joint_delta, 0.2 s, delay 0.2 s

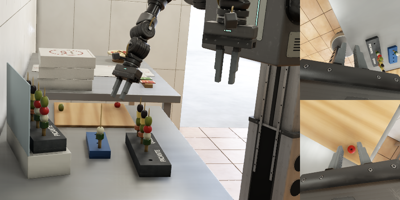R joints 72 103 -128 126 -7 -17 -112, 274 -490 58, 47 17 -87, 34 -94 0, 35. L joints 132 43 -127 129 -66 19 -154, 420 300 299, 0 0 -100, 57 -82 0, 20. Torso joints 841. Camera 1108 1099 490, -51 -83 -24, -86 51 7

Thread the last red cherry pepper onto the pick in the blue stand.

R435438468461616496482496 L498500499501501498500500 T501
